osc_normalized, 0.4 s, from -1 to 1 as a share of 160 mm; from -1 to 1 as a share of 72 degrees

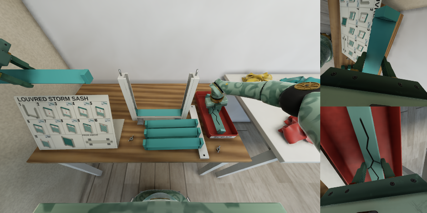R 586 -353 763, -1 -26 -97, -2 -97 26, 42. L 456 421 1118, 42 0 -91, 91 0 42, 42. Base. Head 0 50. Camera 163 0 1320, 64 0 -77, 0 -100 0

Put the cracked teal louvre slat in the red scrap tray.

[-0.005, -0.001, -0.081, 0.000, 0.003, -0.008, 0.01, 0.000, 0.000, 0.000, 0.000, 0.000, 0.000, 0.41, 0.000, 0.000, 0.000, 0.000, 0.000]
